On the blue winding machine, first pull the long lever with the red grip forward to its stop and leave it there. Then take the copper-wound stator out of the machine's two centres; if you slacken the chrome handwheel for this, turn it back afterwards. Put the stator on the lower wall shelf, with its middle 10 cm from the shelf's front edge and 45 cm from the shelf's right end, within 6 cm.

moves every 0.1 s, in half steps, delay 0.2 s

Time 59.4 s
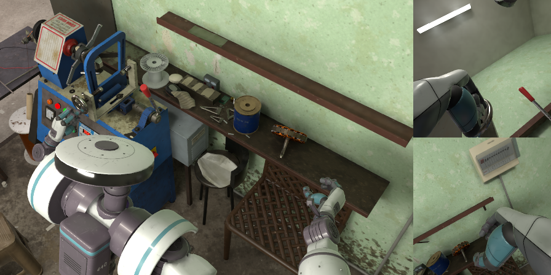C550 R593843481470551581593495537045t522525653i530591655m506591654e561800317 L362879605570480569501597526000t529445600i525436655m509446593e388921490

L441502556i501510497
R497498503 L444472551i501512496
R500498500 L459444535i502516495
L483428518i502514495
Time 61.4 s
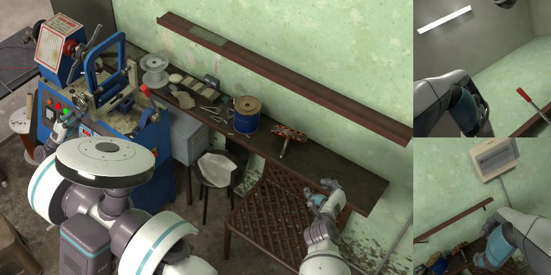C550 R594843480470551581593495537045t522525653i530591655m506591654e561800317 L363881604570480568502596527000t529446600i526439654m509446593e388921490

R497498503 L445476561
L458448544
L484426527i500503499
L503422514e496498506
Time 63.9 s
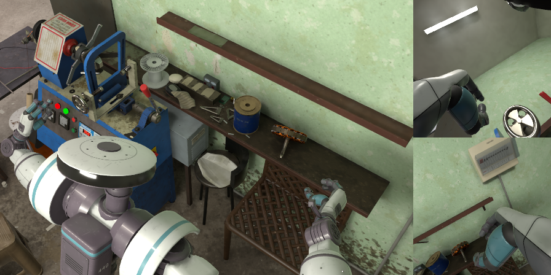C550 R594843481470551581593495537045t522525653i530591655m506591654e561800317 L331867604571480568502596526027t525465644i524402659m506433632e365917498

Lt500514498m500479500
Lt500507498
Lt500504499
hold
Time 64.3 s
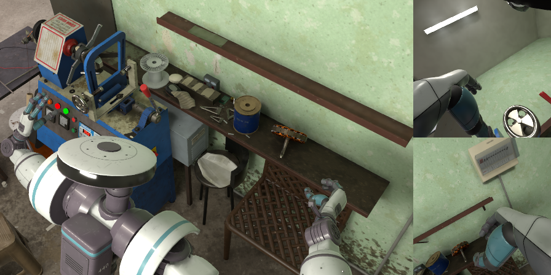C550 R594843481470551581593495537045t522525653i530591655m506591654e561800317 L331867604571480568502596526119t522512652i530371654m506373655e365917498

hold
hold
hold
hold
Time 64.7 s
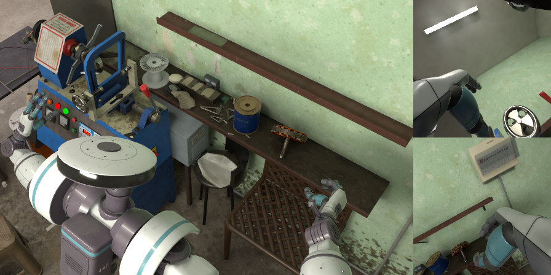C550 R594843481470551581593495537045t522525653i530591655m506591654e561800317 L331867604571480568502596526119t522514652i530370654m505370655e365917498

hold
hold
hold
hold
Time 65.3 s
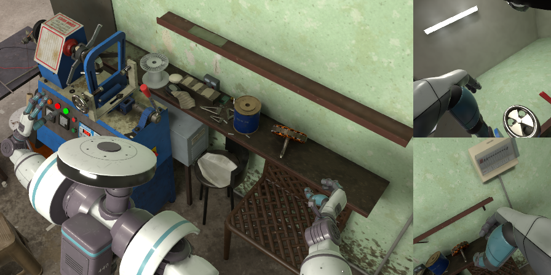C550 R594843481470551581593495537045t522525653i530591655m506591654e561800317 L331867604571480568502596526119t522514652i530370654m505370655e365917498

done
